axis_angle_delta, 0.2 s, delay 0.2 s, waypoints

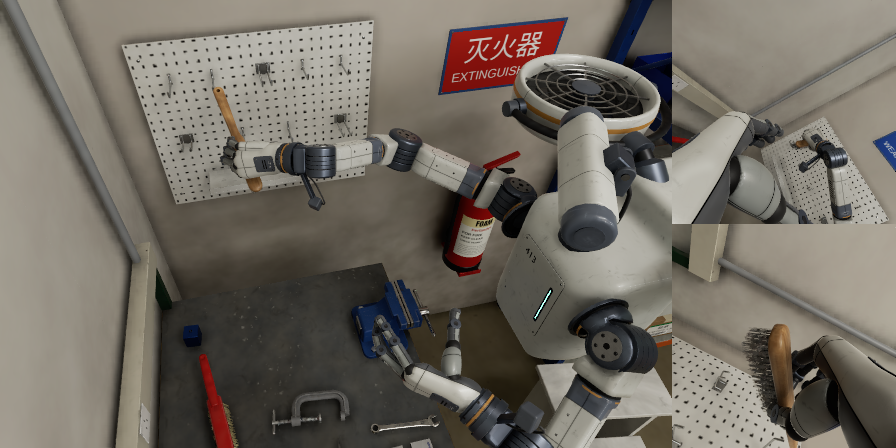R 621 -392 551, 24 -94 -26, 97 25 -3, 19, tips 15 30 124, 22 63 125, 5 67 125, -12 57 121, -27 61 109. L 397 101 559, -11 -98 17, -99 12 3, 96, tips 15 12 123, 21 -106 124, 4 -106 125, -13 -107 122, -28 -104 102. Camera 609 445 1168, -16 -68 -72, -97 23 0

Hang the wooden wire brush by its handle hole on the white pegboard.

right position: 0.4 -2.2 1.6; rotation: -0.55 0.08 0.83 3.6; gripper: 0.5; thumb: 0.3 3.1 -1.3; index: -0.2 -1.9 -0.8; middle: 0.0 -1.4 -0.6; ring: 0.1 -0.1 0.0; little: 0.0 0.0 0.0
left position: 0.0 0.0 0.0
